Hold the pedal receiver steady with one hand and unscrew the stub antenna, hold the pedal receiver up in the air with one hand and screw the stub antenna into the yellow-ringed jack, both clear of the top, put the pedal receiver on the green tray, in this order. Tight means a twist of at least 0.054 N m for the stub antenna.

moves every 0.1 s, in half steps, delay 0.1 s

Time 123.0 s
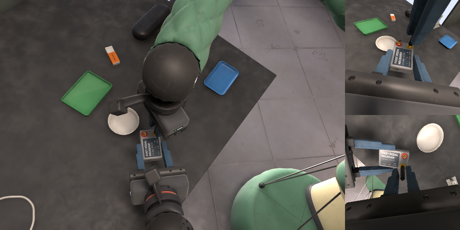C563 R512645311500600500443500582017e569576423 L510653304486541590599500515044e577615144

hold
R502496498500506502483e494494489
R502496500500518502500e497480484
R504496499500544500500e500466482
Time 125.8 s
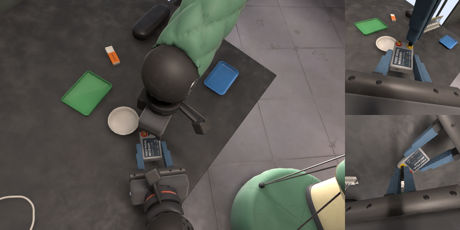C563 R512646311500600500451500413008e583533400 L509653304486540590599500515044e577615144

R502496500500598502500e484508493
R500498500498600500500e483512496
R502496500500600500500e492486471
R502496498500598502500
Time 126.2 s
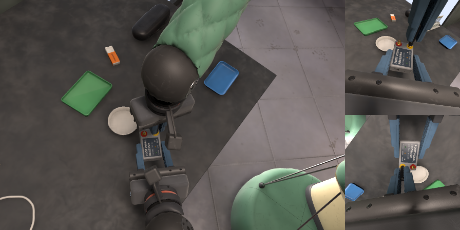C563 R512646311500600500406500467008e583531399 L509653304486540590599500515044e577615144

R503494497500566502500
hold
Re485512495
hold
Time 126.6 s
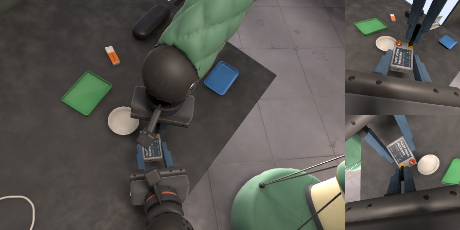C563 R512645311500600500401500513008e586525393 L510653304486540590599500515044e577615144

hold
hold
hold
R503496497500498500510e480518502
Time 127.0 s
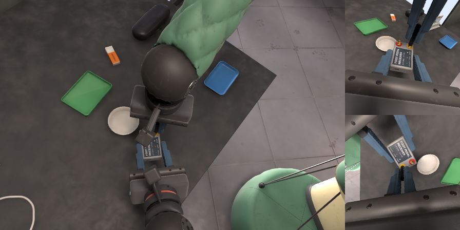C563 R512646311500600500401500513008e586526393 L509653304486541590599500515044e577615144

R502496500500488500509e474534520
R502498500500460500500e466556540
R502498502500432502500
R502498500502410502500
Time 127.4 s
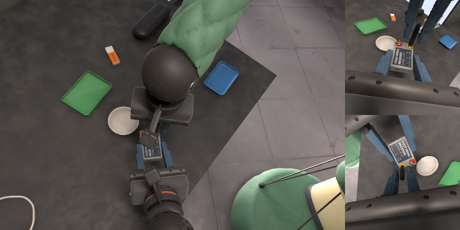C563 R512645311500600500400500501017e584531398 L510654304486541590599500515044e577615145

R502494498502400500500
R503496495500394500500e457586548
R503498497500390500500e457596554
R502500502500392500500
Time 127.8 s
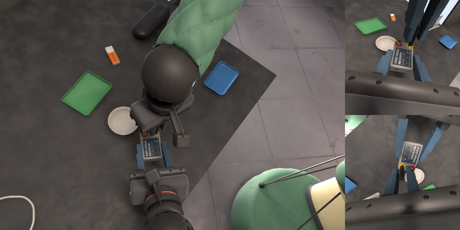C563 R512645311499600500423500436017e579543408 L510653304486541590599500515044e577615144

R502496500502392500500
R503496497502392500500e476544511
R503496497500390500500
R502498500500390500500
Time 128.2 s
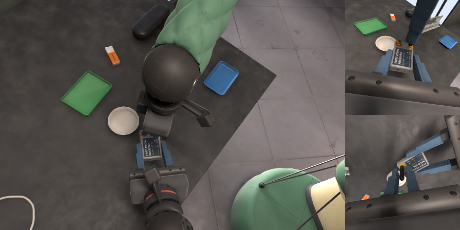C563 R512645311499600500489500401017e575554415 L510653304486541590599500515044e577615144

R502496500500394500500e484520499
R502498500502392500500
R503496497500392500500
R503498497500392500500e480536504
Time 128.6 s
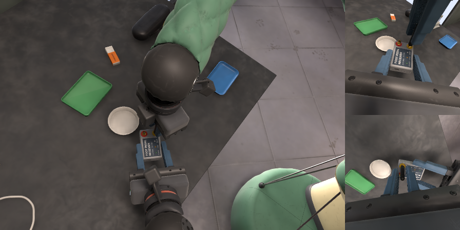C563 R512646311500600500562500421017e574559418 L510653304486541590599500515044e577615144

R502498500500392500500
R502496500500390502500e480538504
R502496500500390502500
R504498499502392500500
